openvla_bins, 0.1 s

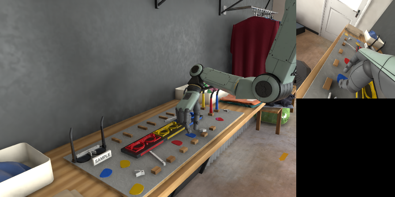R 194 132 965, 14 98 15, -74 20 -64, 14, tips 20 32 149, 21 77 150, 8 53 89, -14 48 80. Base. Camera 436, -5 -96 -26

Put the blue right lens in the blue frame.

129 132 129 128 128 128 22 127 125 129 127 134 129 128 128 130 129 128 130 128 128 128
